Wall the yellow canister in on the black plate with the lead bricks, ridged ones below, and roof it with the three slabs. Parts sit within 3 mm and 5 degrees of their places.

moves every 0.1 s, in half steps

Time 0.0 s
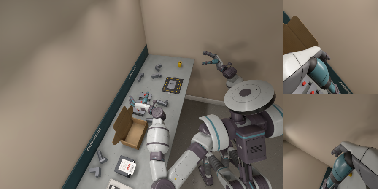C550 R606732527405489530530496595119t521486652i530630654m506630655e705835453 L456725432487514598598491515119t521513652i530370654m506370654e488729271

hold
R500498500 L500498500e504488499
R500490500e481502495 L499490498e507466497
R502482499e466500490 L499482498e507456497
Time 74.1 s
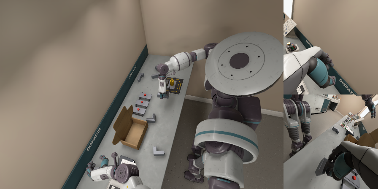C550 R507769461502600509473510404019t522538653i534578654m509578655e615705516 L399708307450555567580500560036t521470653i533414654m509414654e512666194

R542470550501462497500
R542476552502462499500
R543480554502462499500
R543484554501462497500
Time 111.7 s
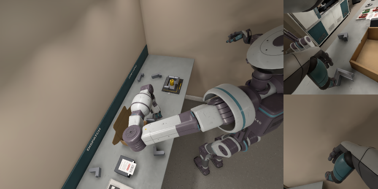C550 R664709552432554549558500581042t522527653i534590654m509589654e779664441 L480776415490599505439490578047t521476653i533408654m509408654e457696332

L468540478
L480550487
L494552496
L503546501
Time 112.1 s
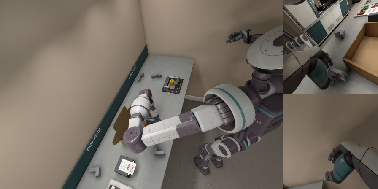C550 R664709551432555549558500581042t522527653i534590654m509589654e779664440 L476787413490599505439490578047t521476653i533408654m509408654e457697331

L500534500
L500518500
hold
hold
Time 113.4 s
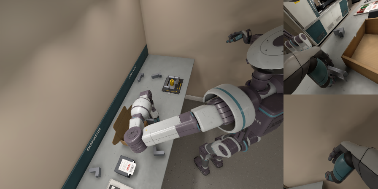C550 R664709551432554549558500581042t522527653i534590654m509589654e779664441 L476790413490599505439490578031t522468653i534416654m509418655e458699331

Lt500497500i500499500
Lt500496500i500502500m500504499
L500500500t501486497i499507498m500509497
Lt501481495i499511498m500512496
L500498500t502478493i498512497m499512495
Lm499512495
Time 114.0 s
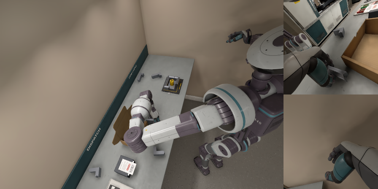C550 R664709551432555549558500581042t522527653i534590654m509589654e779664441 L476790413490599505438490578025t522465653i534419654m508420654e458699331

L500496500t502476493i498512497m500514495
L500494500t502475492i498514496m500515495
L500492500t502473491i498515496m500516494
L500492500t502469489i498516495m500517493
L500490500t503468488m500518492
L500486500
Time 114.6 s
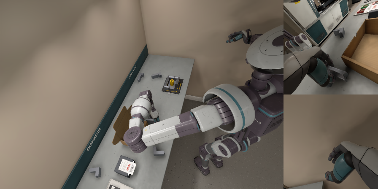C550 R664709552432555549558500581042t522527653i534590654m509589654e779664440 L476790413490599505438490578024t522464653i534419654m509420655e458699331

L500484500i497516495m499518492
L502482499
hold
hold
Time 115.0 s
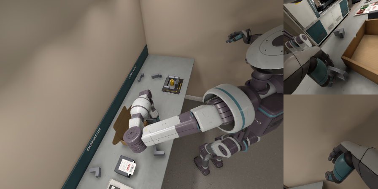C550 R664709552432554549558500581042t522527653i534590654m509589654e779663440 L476789413490599505438490578024t522464653i534419655m509420655e457698331

hold
L502490499
L502488499
L502476499
L504462500
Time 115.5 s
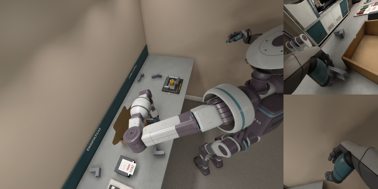C550 R663709552432555549558500581042t522527653i534590654m509589654e779664440 L476787413490599505438490578024t522464653i534419655m509420655e457698331

L508440503
L512434508501502502500
L524438527503504503500e497494519
L542448546501504502500e499514541
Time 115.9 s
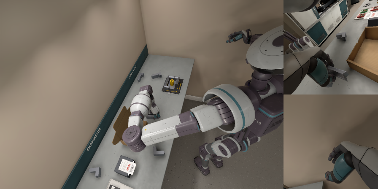C550 R664709551432555549558500581042t522527653i534590654m509589654e779664441 L479776417490599505440489579024t523464653i534419655m509421655e457696332

L558458565501506502500e502534564
L567466576501508502500e506546579
L574478582501508502500e513554592
L573480585503508501500e513538598
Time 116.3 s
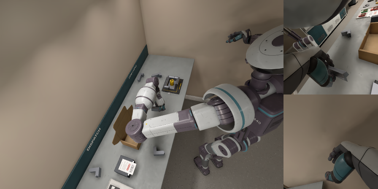C550 R663709552432555549558500581042t522527653i534590654m509589654e779664441 L493771433490599505444490582024t523464653i534419655m509421655e458705347

L575484584503510501500e510510606
L576490582501510502500e506486612
L575486584503508501500e512484611
L574484587503508501500e520486608
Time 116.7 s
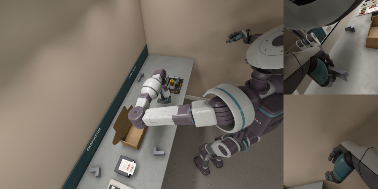C550 R664709552432555549558500581042t522527653i534590654m509589654e779664441 L508771451490599506450489586024t522464653i534419655m509421655e460706370

L575488584502508499500e526490608
L575488584503508501500e531484608
L574488582503508501500e534482607
L573484581503510501500e541484602
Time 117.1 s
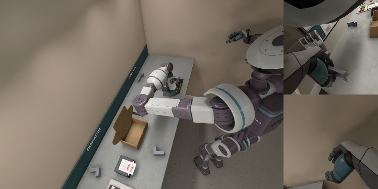C550 R664709552432555549558500581042t522527653i534590654m509589654e779664441 L522770469490599507455490589024t522464653i534419655m509421655e466704394

L569486576503508501500e541474596
L562486570503508501500e541474585
L552486561503506501500e539486571
L545488549503504501500e538498556
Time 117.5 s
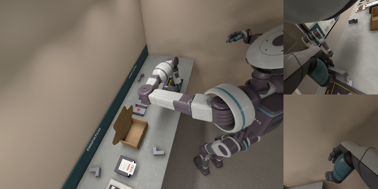C550 R664709552432555549558500581042t522527653i534590654m509589654e779664441 L535770484490599507460490591024t522464653i534419655m509421655e475701413

L537488539503504501500e530500542
L529486529e523496532
L517488515e511496517
Le501496504
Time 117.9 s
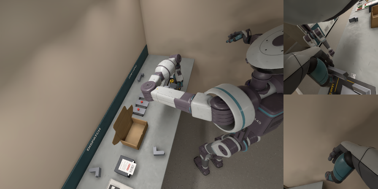C550 R664709552432555549558500581042t522527653i534590654m509589654e779664441 L539769490490599507461490592024t522464653i534419655m509421655e480701420

hold
hold
L501490497503500501500
hold
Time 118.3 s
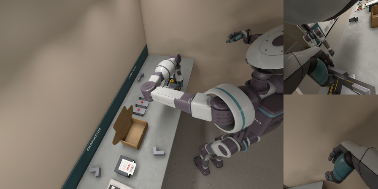C550 R664709552432555549558500581042t522527653i534590654m509589654e779664440 L539769489490599508461489591024t522464653i534419655m509421655e480701420

L502490499503500501500e497482503
Le493460509
Le493442514
Le495438515
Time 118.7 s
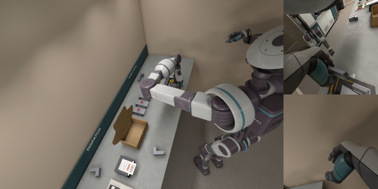C550 R664709552432555549558500581042t522527653i534590654m509589654e779664441 L539770489490599508461489591024t522464653i534419655m509421655e479695421

Le497436514
Le500436515
Le502436516
Le505436517
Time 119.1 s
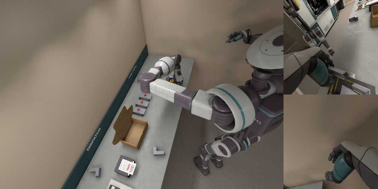C550 R664709552432555549558500581042t522527653i534590654m509589654e779664441 L539770489490599508461489591024t522464653i534419655m509420655e479683424

Le507436517
Le507442517
hold
hold
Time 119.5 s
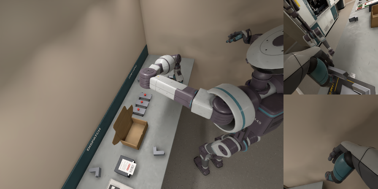C550 R664709552432555549558500581042t522527653i534590654m509589654e779664441 L539769490490599508461489591024t522464653i534419655m509421655e480674427

hold
hold
hold
L497504499502500499500e501504502
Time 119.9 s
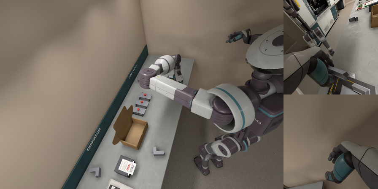C550 R664709552432555549558500581042t522527653i534590654m509589654e779664441 L539769489490599508461489591024t522464653i534419655m509421655e480675427

L494520502501500497500e501514502
L494536502500498496500e503524501
L495540504500498496500e505526502
L497536503e506522504
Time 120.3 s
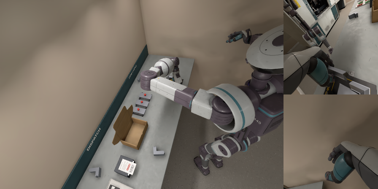C550 R664709552432555549558500581042t522527653i534590654m509589654e779664440 L538779491494600507460491591024t522464653i534419655m509421655e481680427

L500532500502500499500e506518504
L503524497e504514505
L500514500e503508503
L498506505e507504506
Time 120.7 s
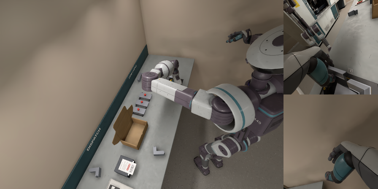C550 R664709552432555549558500581042t522527653i534590654m509589654e779664441 L538786491495600507460492591024t522464653i534419655m509421655e482684428

L493500514e507500508
L492494518e508498510
L495494515e508500510
L496492512e505498507
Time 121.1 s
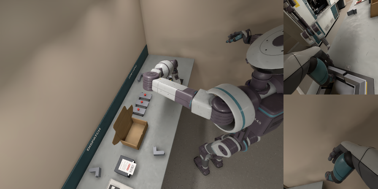C550 R664709552432555549558500581042t522527653i534590654m509589654e779664441 L536787494495600507460492591024t522464653i534419655m509421655e484685429

L497490510e502496506
L497494503e501498504
L498496501e501498502
L498496501e501498502
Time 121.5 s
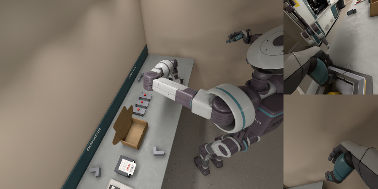C550 R664709552432554549558500581042t522527653i534590654m509589654e779664440 L536788495495600507460491591023t522464653i534419655m508420655e485686430

L498498501e501498502
Le499498503
hold
hold
L500490500
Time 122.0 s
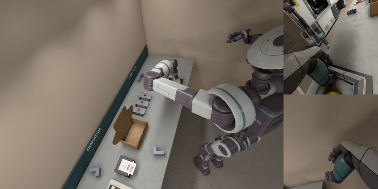C550 R664709551432555549558500581042t522527653i534590654m509589654e779664441 L536788495495600507460492591023t522464653i534419655m508421655e485686430

hold
hold
hold
L501490497
hold
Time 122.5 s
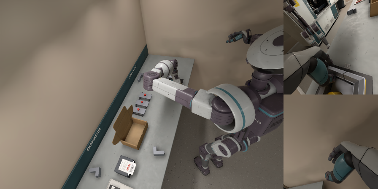C550 R664709552432555549558500581042t522527653i534590654m509589654e779664441 L536788495495600507460491591023t522464653i534419655m508421655e485686430

hold
hold
L502498499500500500500t502477493i498512497m500513495
Lt500493498i499503499m500504498
Lt500501500i500499500m500499500
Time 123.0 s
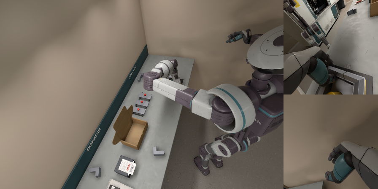C550 R664709551432555549558500581042t522527653i534590654m509589654e779664441 L536788495495600507460492591025t523465653i534418655m509421655e485686430

hold
L500498500t500501500i500499500m500498500
Li500499500
Lt500502500i500497500m500496500
Lt499506500i499493500m500492500
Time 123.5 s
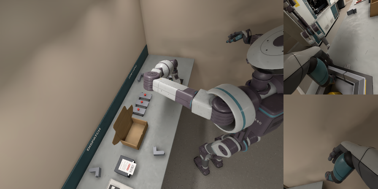C550 R664709551432555549558500581042t522527653i534590654m509589654e779664441 L536788495495600507460491591031t523468653i535415655m508417655e485686430

Lt499508500i499492500m500492500
Li499496500
Lt499502500m500499500
Li500501500
Li500501500
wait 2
L498496501
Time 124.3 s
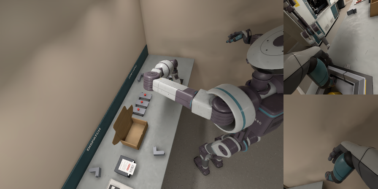C550 R664709551432555549558500581042t522527653i534590654m509589654e779664441 L536788495495600507460491591043t521474653i533410655m509411655e485686430

L496490501
L498478501
L500466500
L500456500
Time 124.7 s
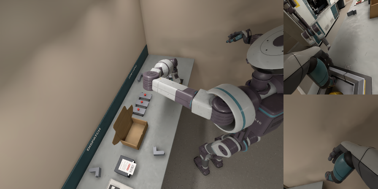C550 R664709552432555549558500581042t522527653i534590654m509589654e779664441 L536784495495600507460491591043t521474653i533411655m509411655e484684429

L499450498500498500500t500501500i500499500m501499500e489470494
L497450486500488500500e478468483
L493454473497476499500e467476466
L490468459497468497500e459488452
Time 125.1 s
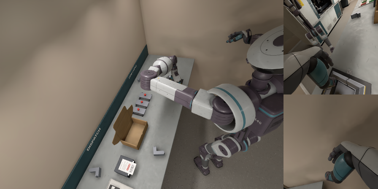C550 R664709552432554549558500581042t522527653i534590654m509589654e779664441 L535774493494600506452492587044t521474653i534410655m509410655e480678425

L488482453496464495500e456494444
L486494450496460495500
L488496449496460495500
L489496451496460495500
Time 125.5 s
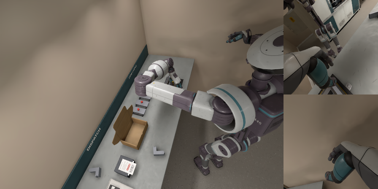C550 R664709551432554549558500581042t522527653i534590654m509589654e779664441 L533771482495600503430495571044t521474653i534410655m509410655e471678413

L489498451496460495500
L486502450496460495500e460500428
L486502450498462494500e463496424
L484504450498462494500e464498420
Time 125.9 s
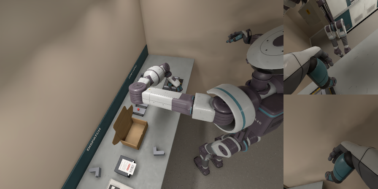C550 R664709551432554549558500581042t522527653i534590654m509589654e779664440 L531771471498600499413498548044t521474653i534410655m509410655e463678398

L481504452498460494500e466502416
L470506458498460494500e468504416
L460502471500462494500e474502418
L452504487500462494500e481502430
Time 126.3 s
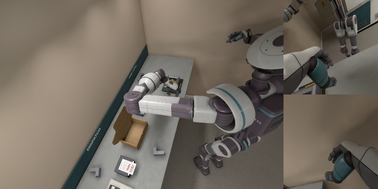C550 R664709551432554549558500581042t522527653i534590654m509589654e779664440 L525772463502600498402502522044t521474653i534410655m509410655e457678380

L449506503500462494500e485502441
L450506516500460494500e490502454
L452506521500460496500
L455500527502462495500
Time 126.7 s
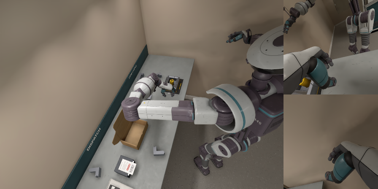C550 R664709551432554549558500581042t522527653i534590654m509589654e779664440 L515773465507600499400506493044t521474653i534410655m509410655e454679370

L455502529502462495500
L456504531502460495500
L459504532503460497500
L462502535503460497500e496496480
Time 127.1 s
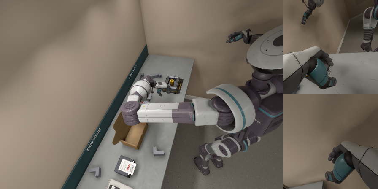C550 R664709551432554549558500581042t522527653i534590654m509589654e779664441 L507774470510599502406510469044t521474653i534410655m509410655e454680364

L462502535503462497500
L462502535503462497500
L463502536505460496500
L463500536506460498500
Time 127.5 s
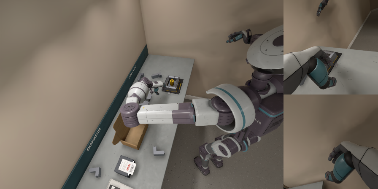C550 R664709552432554549558500581042t522527653i534590654m509589654e779664441 L498774479512599507421514441044t521474653i534410655m509410655e453680361

L465502536506460498500
L467502537506462498500e500490494
L467502537506462498500
L466500539506460498500
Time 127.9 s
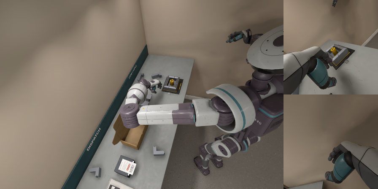C550 R664709551432554549558500581042t522527653i534590654m509589654e779664440 L492774486512599512438517423044t521474653i534410655m509410655e453679360

L467504537504460499500
L468502539504460500500
L470500538506462500500e501454530
L477500529504472500500e502454532
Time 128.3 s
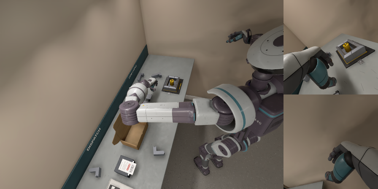C550 R664709551432555549558500581042t522527653i534590654m509589654e779664441 L484775495509598519466520408044t521474653i533410655m509410655e453673363

L484500519503480501500e502462527
L489502515503484501500e505462528
L493500514503488501500e503470525
L493500514503488501500e500510500
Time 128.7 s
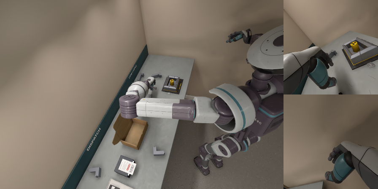C550 R664709552432554549558500581042t522527653i534590654m509589654e779664440 L481774499506597521477522405044t521474653i533410655m509410655e454667369

L488504513500484500500e497552475
L478498522503478501500e499566470
L475500523504474500500e500562478
L476502527504472500500e502558488
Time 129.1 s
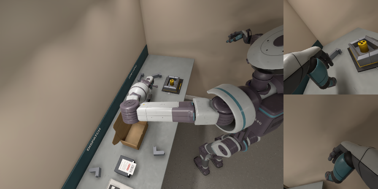C550 R664709551432554549558500581042t522527653i534590654m509589654e779664440 L477775502503597523491523403044t521474653i533410655m509410655e454677365

L473502535504468500500e506562493
L470498542507462501500e509564501
L469502541507460501500
L469506541506460504500
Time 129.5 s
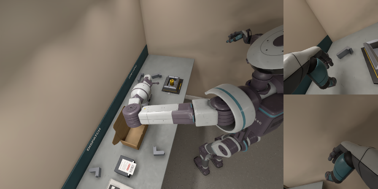C550 R664709551432555549558500581042t522527653i534590654m509589654e779664441 L471775510498597526516526405044t521474653i533410655m509410655e455689365

L468500543506460504500
L470502542506458504500
L473504539506458504500
L471502542504460505500e520530550
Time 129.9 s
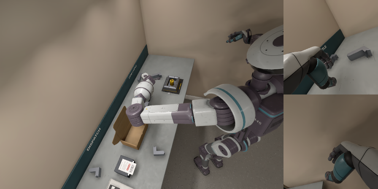C550 R664709551432555549558500581042t522527653i534590654m509589654e779664441 L465775517489596528539529413044t521474653i533410655m509410655e458698372

L471502542504460505500e521524558
L472502543504460505500
L473508541502460506500
L471504542502460506500
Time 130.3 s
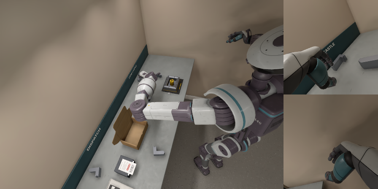C550 R664709551432555549558500581042t522527653i534590654m509589654e779664441 L457776527479594525564533430044t521474653i533410655m509410655e463704384

L470502544502460506500
L472502543502460506500
L472502543502460506500e546516583
L476502538500466506500e542508573
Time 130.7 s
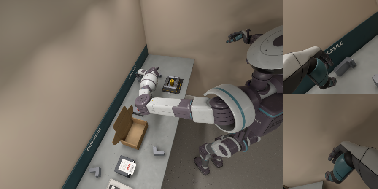C550 R664709551432555549558500581042t522527653i534590654m509589654e779664441 L450776535470593520580536452044t521474653i533410655m509410655e471708399

L487502522500480504500
hold
L501500497
hold
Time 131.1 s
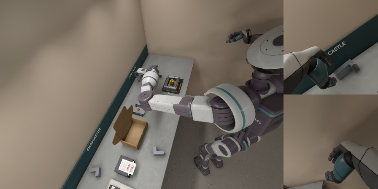C550 R664709552432555549558500581042t522527653i534590654m509589654e779664441 L448776538467593517583538459044t521474653i533410655m509410655e474709405

L496500506500496500500
L484504524501482502500
L474502538501474504500
L474502543500474504500
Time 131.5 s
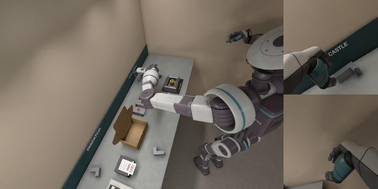C550 R664709551432555549558500581042t522527653i534590654m509589654e779664440 L445776542464592514587539468044t521475653i533410655m509410655e479710412

L477500535499482503500
L488498518501490502500
hold
hold
